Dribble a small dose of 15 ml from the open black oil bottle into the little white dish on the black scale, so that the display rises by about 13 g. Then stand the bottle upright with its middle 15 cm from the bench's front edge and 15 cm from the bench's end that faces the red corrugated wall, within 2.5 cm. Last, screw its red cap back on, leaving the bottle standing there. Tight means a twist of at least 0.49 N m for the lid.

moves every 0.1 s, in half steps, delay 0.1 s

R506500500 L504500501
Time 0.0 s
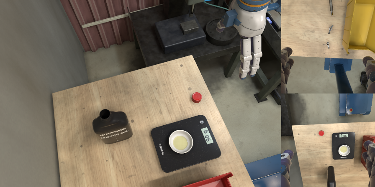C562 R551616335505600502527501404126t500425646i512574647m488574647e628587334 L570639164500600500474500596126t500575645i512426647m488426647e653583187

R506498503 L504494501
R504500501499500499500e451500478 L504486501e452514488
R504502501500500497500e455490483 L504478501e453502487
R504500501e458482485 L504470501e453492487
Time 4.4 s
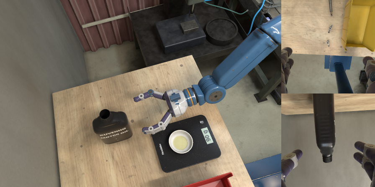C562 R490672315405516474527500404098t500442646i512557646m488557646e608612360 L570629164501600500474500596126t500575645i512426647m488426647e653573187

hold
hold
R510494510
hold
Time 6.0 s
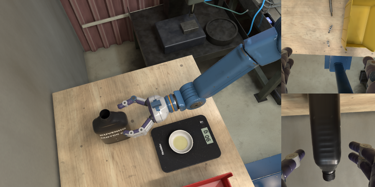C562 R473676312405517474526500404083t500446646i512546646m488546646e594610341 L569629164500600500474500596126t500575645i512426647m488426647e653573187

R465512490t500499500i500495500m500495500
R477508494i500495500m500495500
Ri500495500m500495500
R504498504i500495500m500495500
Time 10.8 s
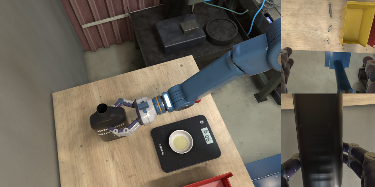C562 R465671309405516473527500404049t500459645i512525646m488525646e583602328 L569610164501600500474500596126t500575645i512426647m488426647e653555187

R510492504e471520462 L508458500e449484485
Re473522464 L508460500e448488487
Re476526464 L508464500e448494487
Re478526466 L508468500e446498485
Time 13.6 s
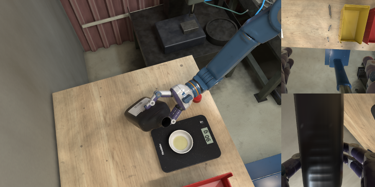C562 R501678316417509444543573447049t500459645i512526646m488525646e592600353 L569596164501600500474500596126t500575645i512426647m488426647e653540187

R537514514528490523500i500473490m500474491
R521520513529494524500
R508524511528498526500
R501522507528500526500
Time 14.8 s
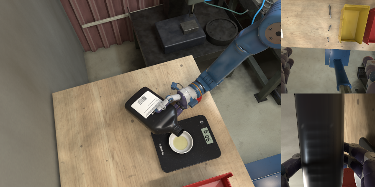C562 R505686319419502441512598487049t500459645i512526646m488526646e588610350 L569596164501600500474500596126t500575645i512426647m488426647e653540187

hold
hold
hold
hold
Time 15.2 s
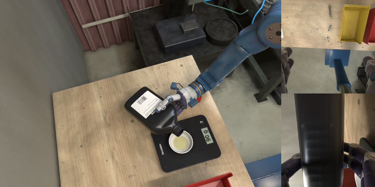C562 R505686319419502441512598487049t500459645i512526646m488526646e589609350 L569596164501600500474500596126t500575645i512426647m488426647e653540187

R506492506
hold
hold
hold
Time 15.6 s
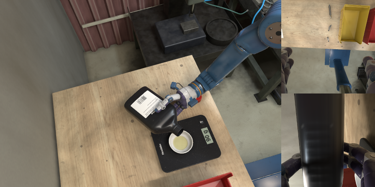C562 R505686319419502441512598487049t500459645i512526646m488526646e589609350 L569596164501600500474500596126t500575645i512426647m488426647e653540187

hold
R506492503504500504500
hold
hold
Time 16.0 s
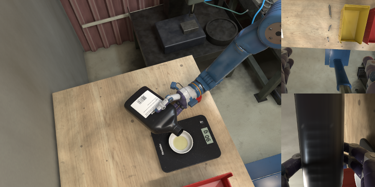C562 R505686319419502441511599488049t500459645i512526646m488526646e588610350 L569596164501600500474500596126t500575645i512426647m488426647e653540187

hold
R507490504504502501500
hold
R507490504503500503500
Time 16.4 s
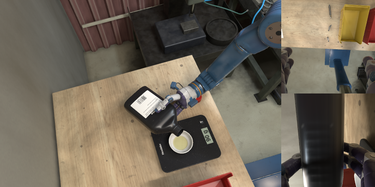C562 R505686320419502442511599488049t500460645i512526646m488526646e589609350 L569596164501600500474500596126t500575645i512426647m488426647e653540187

hold
R506492503
hold
hold
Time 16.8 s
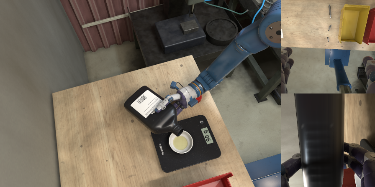C562 R505685320419502441511599488049t500460645i512526646m488526646e589609350 L569596164501600500474500596126t500575645i512426647m488426647e653540187

R506490503503500503500
R506490503504500504500
hold
hold
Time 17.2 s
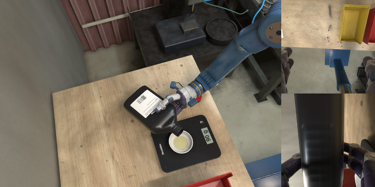C562 R505685319419501441510599489049t500460645i512526646m488526646e589609350 L569596164501600500474500596126t500575645i512426647m488426647e653540187

hold
hold
R508490503503502503500
hold
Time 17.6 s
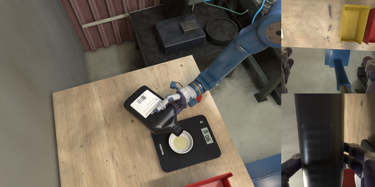C562 R505685319419501441509599489049t500460645i512526646m488526646e589609350 L569596164501600500474500596126t500575645i512426647m488426647e653540187

hold
hold
R506492506504500501500
hold
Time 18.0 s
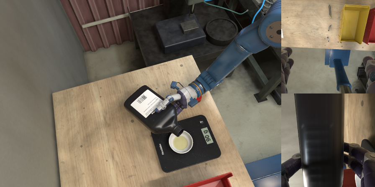C562 R505685319419501442509599490049t500460645i512526646m488526646e589609350 L569596164501600500474500596126t500575645i512426647m488426647e653540187

R506490503503500503500
R506492503503500503500
hold
hold
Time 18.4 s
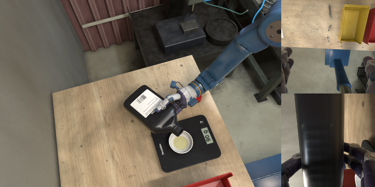C562 R505685320419501441508599491049t500460645i512526646m488526646e589609350 L569596164501600500474500596126t500575645i512426647m488426647e653540187

R508492503
hold
R507490504503500503500
hold
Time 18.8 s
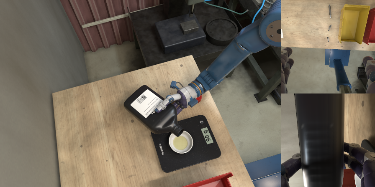C562 R505685319419501441508599491049t500460645i512526646m488526646e589609350 L569596164501600500474500596126t500575645i512426647m488426647e653540187

hold
hold
R507492504503502503500
R507490504504502504500
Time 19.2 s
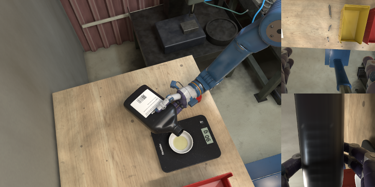C562 R505684320419501441508599491049t500460645i512526646m488526646e589609351 L569596164501600500474500596126t500575645i512426647m488426647e653540187

hold
hold
hold
R506492503
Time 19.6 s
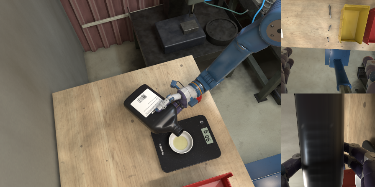C562 R505684320419501442507599492049t500460645i512526646m488526646e589609351 L569596164501600500474500596126t500575645i512426647m488426647e653540187

R506490503504500501500
hold
R507492504503500503500
hold
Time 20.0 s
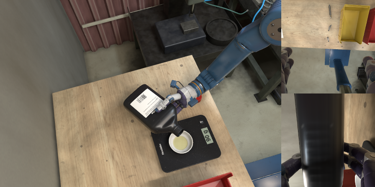C562 R505684319419501442507600493049t500460645i512526646m488526646e589608351 L569596164501600500474500596126t500575645i512426647m488426647e653540187

hold
hold
hold
R507490504503500503500
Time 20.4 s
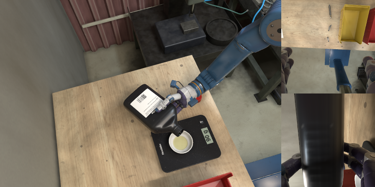C562 R505684320419501442506600493049t500460645i512526646m488526646e589608351 L569596164501600500474500596126t500575645i512426647m488426647e653540187

hold
hold
hold
R506492503
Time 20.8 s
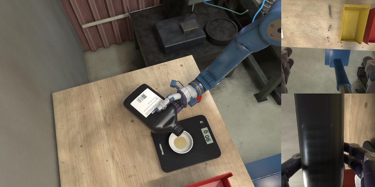C562 R505684320419501441506600493049t500460645i512526646m488526646e589608351 L569596164501600500474500596126t500575645i512426647m488426647e653540187

R506490503503500503500
hold
hold
R507492504504502501500
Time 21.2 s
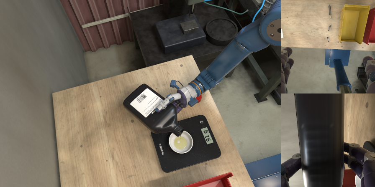C562 R505683320419500441505600494049t500460645i512526646m488526646e589608351 L569596164501600500474500596126t500575645i512426647m488426647e653540187

hold
hold
R507492504501500501500
hold
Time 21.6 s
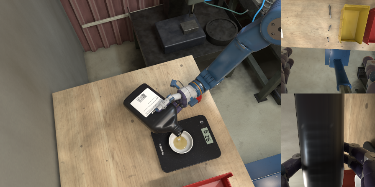C562 R505683320419501442505600494049t500460645i512526646m488526646e590608351 L569596164501600500474500596126t500575645i512426647m488426647e653540187

hold
hold
hold
hold
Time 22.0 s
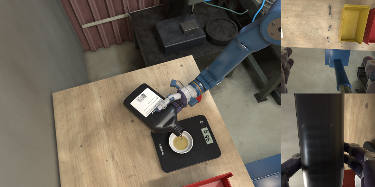C562 R505683320419501442505600494049t500460645i512526646m488526646e590608351 L569596164501600500474500596126t500575645i512426647m488426647e653540187

hold
hold
hold
hold
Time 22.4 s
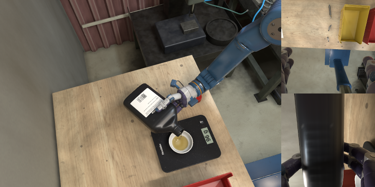C562 R505683320419501442505600494049t500460645i512526646m488526646e590608351 L569596164501600500474500596126t500575645i512426647m488426647e653540187

hold
hold
hold
hold
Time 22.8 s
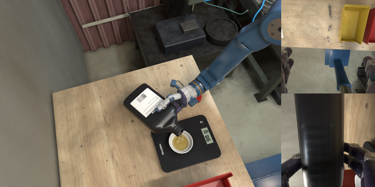C562 R505683320419501442505600494049t500460645i512526646m488526646e590608351 L569596164501600500474500596126t500575645i512426647m488426647e653540187

hold
hold
R506494503500500500500
hold
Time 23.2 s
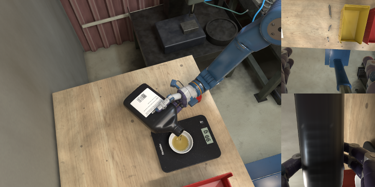C562 R505683320419501442505600494049t500460645i512526646m488526646e590608351 L569596164501600500474500596126t500575645i512426647m488426647e653540187

hold
hold
hold
hold
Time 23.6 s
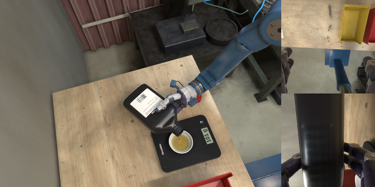C562 R505684320419501441506600493049t500460645i512526646m488526646e589608351 L569596164501600500474500596126t500575645i512426647m488426647e653540187

hold
hold
hold
hold
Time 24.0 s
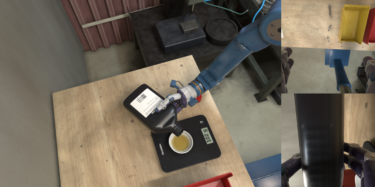C562 R505684320419501441506600493049t500460645i512526646m488526646e589608351 L569596164501600500474500596126t500575645i512426647m488426647e653540187

hold
hold
hold
hold
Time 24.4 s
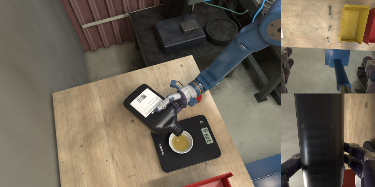C562 R505684320419501441506600493049t500460645i512526646m488526646e589608351 L569596164501600500474500596126t500575645i512426647m488426647e653540187

hold
hold
hold
hold
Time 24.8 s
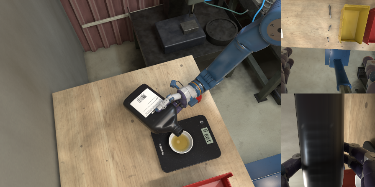C562 R505684320419501441506600493049t500460645i512526646m488526646e589608351 L569596164501600500474500596126t500575645i512426647m488426647e653540187

hold
R508498503497500497500
R508504503492500491500
R506506503492502491500
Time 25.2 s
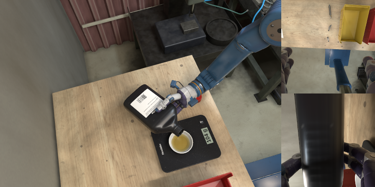C562 R505684320419501441508599491049t500460645i512526646m488526646e589608351 L569596164501600500474500596126t500575645i512426647m488426647e653540187

R506502503494502494500
R507498501497500497500
hold
hold
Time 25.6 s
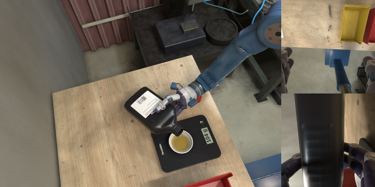C562 R505686319419502441513598486049t500460645i512526646m488526646e588610350 L569596164501600500474500596126t500575645i512426647m488426647e653540187

R507492504504500501500
hold
hold
R506492503
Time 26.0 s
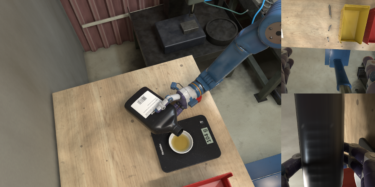C562 R505686319419503441513598486049t500460645i512526646m488526646e589609350 L569596164501600500474500596126t500575645i512426647m488426647e653540187

hold
hold
hold
hold
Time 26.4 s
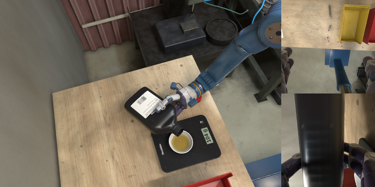C562 R505686319419503441513598486049t500460645i512526646m488526646e589609350 L569596164501600500474500596126t500575645i512426647m488426647e653540187

hold
hold
hold
hold
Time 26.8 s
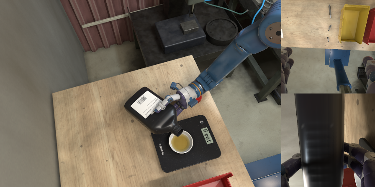C562 R505686319419503441513598487049t500460645i512526646m488526646e589609350 L569596164501600500474500596126t500575645i512426647m488426647e653540187

hold
hold
hold
R508494503499500499500
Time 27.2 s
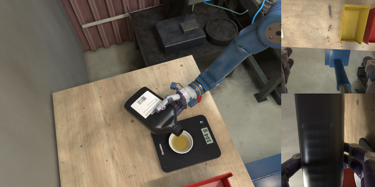C562 R505686319419503441513598487049t500460645i512526646m488526646e589609350 L569596164501600500474500596126t500575645i512426647m488426647e653540187

R508496503493500493500
R510494502486500486500
R508486500480502480500
R511474500478502477500
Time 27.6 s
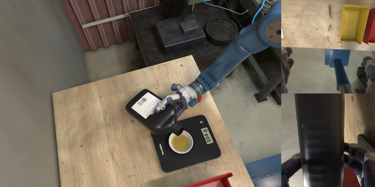C562 R505687319420505441521595478049t500460645i512526646m488526646e589609350 L569596164501600500474500596126t500575645i512426647m488426647e653540187

R514464500476502476500
R514462503475504480500
R511466509476508484500
R507472516475516488500
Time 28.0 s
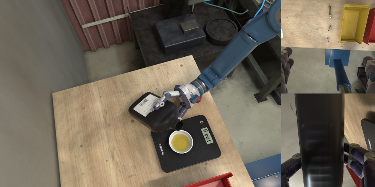C562 R507681318419507442536584460049t500460645i512526646m488526646e594604356 L569596164501600500474500596126t500575645i512426647m488426647e653540187

R501474524476522493500
R501476530476526496500
R501478533477528497500
R504480533477528497500
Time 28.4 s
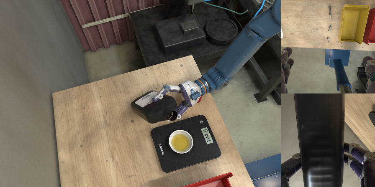C562 R505677323411502455533571438049t500460645i512526646m488526646e597602359 L569596164501600500474500596126t500575645i512426647m488426647e653540187

R504478533476528498500
R505478531476528498500
R507480533476528498500
R508480534477528497500
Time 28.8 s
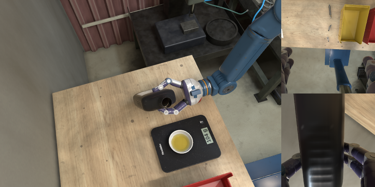C562 R504674329403498474520557420049t500459645i512526646m488526646e597602359 L569596164501600500474500596126t500575645i512426647m488426647e653540187

R511482534479528496500
R514482534477528497500
R517484534477530497500
R519484534480530497500
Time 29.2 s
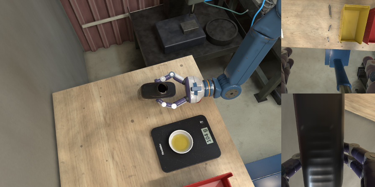C562 R505672336400498495504540408049t500459645i512526646m488526646e598600359 L569596164501600500474500596126t500575645i512426647m488426647e653540187

R521486536480530497500
R524486536477530497500
R527488536477530497500
R531488537479530496500
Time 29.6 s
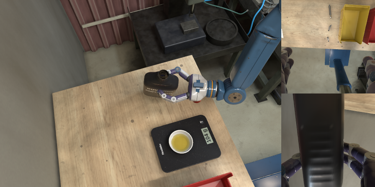C562 R508671343402502517484524404049t500459645i512526646m488526646e598598359 L569596164501600500474500596126t500575645i512426647m488426647e653540187

R532490536480530497500
R535490536480530497500
R535490536480530497500
R534498531483528497500
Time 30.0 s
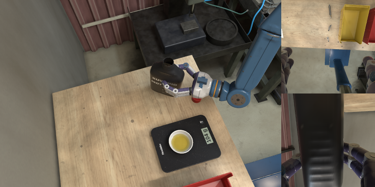C562 R514671349408510538463509407049t500459645i512526646m488526646e599595359 L569596164501600500474500596126t500575645i512426647m488426647e653540187

R529506527486522497500
R521518519492514497500
R514524511497508500500
R508522506
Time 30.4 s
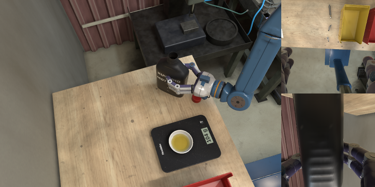C562 R518675354414516549450501413049t500459645i512526646m488525646e597593356 L569596164501600500474500596126t500575645i512426647m488426647e653540187

R506516503
R507508504
R510502504
R508496506500500497500
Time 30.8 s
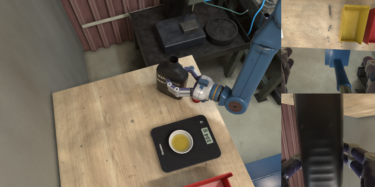C562 R518680354415515550450500414049t500459645i512526646m488525646e591595349 L569596164501600500474500596126t500575645i512426647m488426647e653540187

hold
hold
hold
R506494503501500501500
